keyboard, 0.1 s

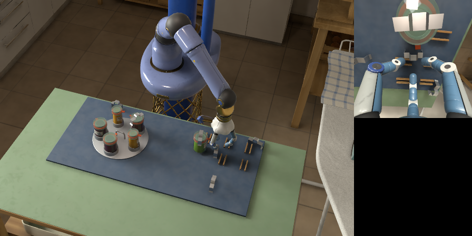R 220 1456 1286, 0 100 1, 68 -1 74, 40, tips 0 -28 146, 24 14 147, -24 14 147. Base. Camera 1537, 2 72 70, 100 -3 0

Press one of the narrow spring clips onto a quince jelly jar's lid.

> f1
